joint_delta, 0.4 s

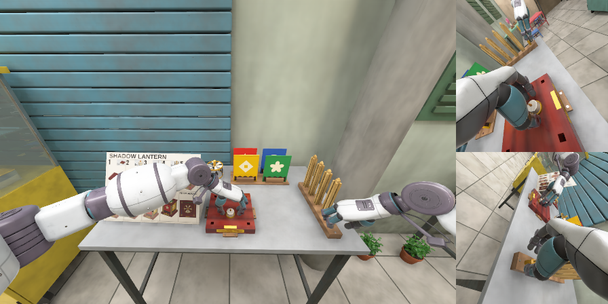R joints 31 66 2 115 89 -66 -60, 613 -416 82, 32 -9 -94, 27 96 0, 37, tips 22 29 153, 34 86 155, 9 87 154. L joints 96 39 -75 105 82 -56 -26, 694 -12 56, 11 -1 -99, -11 99 -3, 51, tips 21 -22 153, 34 -93 155, 9 -93 155. Torso joints 390. Base. Head 0 29. Camera 242 0 588, 88 0 -48, 0 -100 0

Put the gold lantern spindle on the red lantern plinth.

R534479458466483504484486t500507500i500491500m500493500 L523503519516518471516499t500500500i500500500m500500500 B500500500
